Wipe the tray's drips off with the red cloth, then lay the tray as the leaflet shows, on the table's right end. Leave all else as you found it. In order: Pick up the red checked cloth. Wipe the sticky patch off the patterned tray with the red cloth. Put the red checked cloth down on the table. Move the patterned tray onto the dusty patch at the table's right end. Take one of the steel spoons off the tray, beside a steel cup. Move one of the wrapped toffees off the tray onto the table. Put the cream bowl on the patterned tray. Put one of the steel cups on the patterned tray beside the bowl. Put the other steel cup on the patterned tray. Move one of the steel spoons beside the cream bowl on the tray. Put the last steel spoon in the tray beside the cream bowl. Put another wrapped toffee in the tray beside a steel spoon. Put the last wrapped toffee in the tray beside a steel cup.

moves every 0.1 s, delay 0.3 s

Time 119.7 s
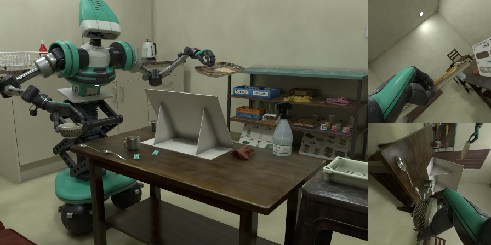C513 R375587608550567445575499566092t514493624i522601626m504599626r487596622l472597606e280551678 L535530769543572446463569562000t517458622i523444625m504448625r488448619l473449608e447557849

R499500501 Li498521489
Li500524488m500506497
hold
Le499497503
Li498521490e498491508
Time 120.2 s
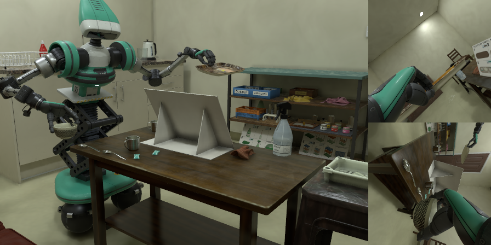C513 R371587608551567446572500569092t514493624i522601626m504599626r487596622l472597606e280552680 L535530769543572446462569562000t516458622i519444625m504448625r488449619l473449608e447557849

Rt502527503 Le498486512
L499498500
L497498496499502500500i497518491
L494496490499504500500
L490495483499507500500i498519490
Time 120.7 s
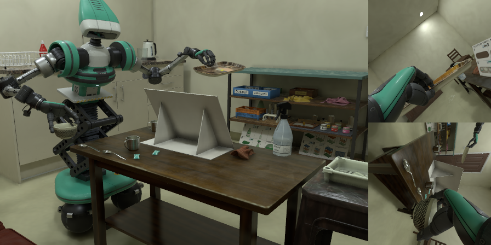C513 R371587608551567446572500569092t515493624i522601626m504599626r487596622l472597606e280552680 L535530769543572446462569562000t516459623i523446625m504448625r488447620l473449608e447554851

L486493476499510500500i502524488
L482491469498513500500
L479489464498515500500i499522488m501505497
L477488460497517500500i499520489
L475488459497517501500
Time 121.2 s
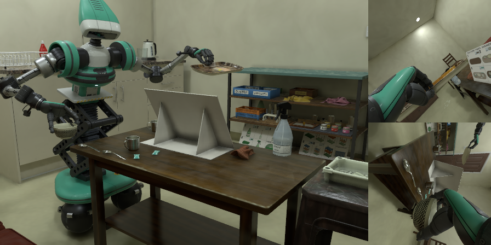C513 R371587608551567446572500569092t515493624i521600626m504599626r487596622l472597606e280552680 L530528761536572441469569566000t516459623i520445625m504448625r488448619l473449608e449551851

L472488459497515501500i498519491m500506497
L469488461498512500500i499520490
L467488463498509500500
L464488465498506500500
L461488467498504500500e507493494
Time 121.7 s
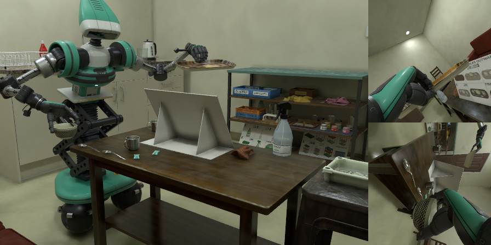C513 R371587608551567446572500569092t515493624i521600626m504599626r487596622l472597606e280552680 L517523740518571431487571569000t515459623i519445625m504447625r488448620l473449608e458547844

L459488468499502500500e507490495
L458488469
L458488469
L458489469
L458488469
